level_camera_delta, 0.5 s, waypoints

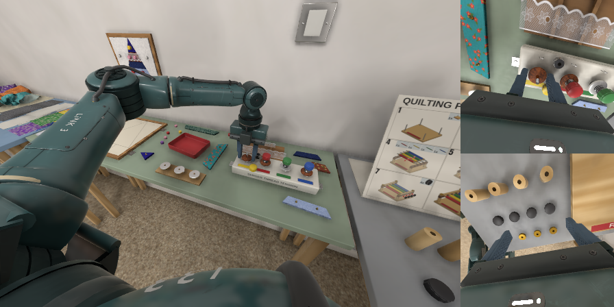R 544 265 14, 0 100 0, 94 0 -35, 110. L 58 348 410, 0 100 0, 94 0 -35, 38. Base. Head 21 40. Camera 406, 0 64 77, 100 0 0

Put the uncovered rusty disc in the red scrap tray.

L500489500500502500487 B500500500
